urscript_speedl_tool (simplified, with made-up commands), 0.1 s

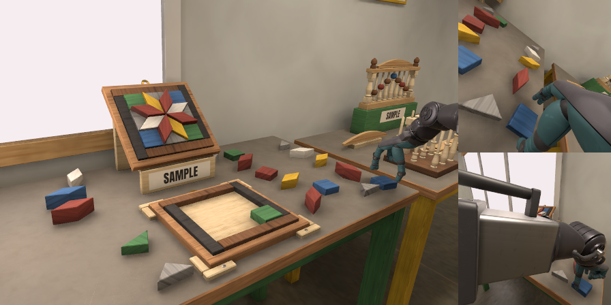R 500 393 975, 0 100 0, -38 0 93, 77, tips 15 1 122, 24 93 122, 7 94 123, -9 32 79, -18 32 71. Base. Camera 1281, 2 34 94, 100 -5 0

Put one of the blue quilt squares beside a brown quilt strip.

speedl(in_tool([0.005, -0.002, 0.061, 0.00, 0.00, 0.00]), a=5)
rq_move(73)
set_thumb([0.000, 0.036, 0.000])
set_index([0.004, -0.033, 0.006])
set_middle([0.000, -0.037, 0.004])
set_ring([0.000, 0.000, 0.000])
set_little([0.000, 0.000, 0.000])
set_base([0.000, 0.000, 0.00])
